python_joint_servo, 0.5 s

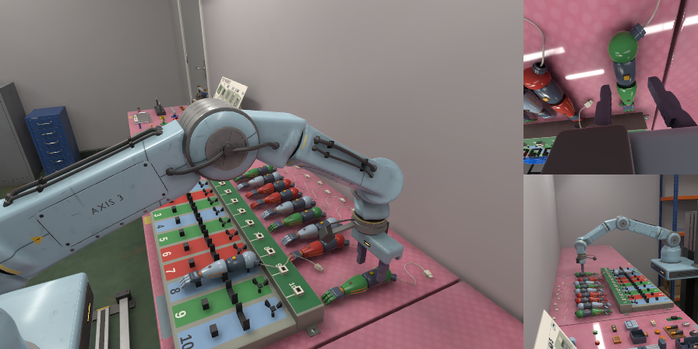R joints -1 65 -2 56 -17 69 -21, 741 4 29, 0 0 -100, 3 -100 0, 48. Torso joints 513. Base. Camera 347 -388 492, 34 83 -44, 92 -39 -3
arm.servo_j([-0.017, 1.127, -0.028, 0.986, -0.299, 1.207, -0.370])
arm.gripper.move(0.048)
torso.move(0.513)
base.move(0.000, 0.000, 0.000)

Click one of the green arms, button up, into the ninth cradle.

arm.servo_j([-0.010, 1.179, -0.029, 0.985, -0.277, 1.145, -0.333])
arm.gripper.move(0.043)
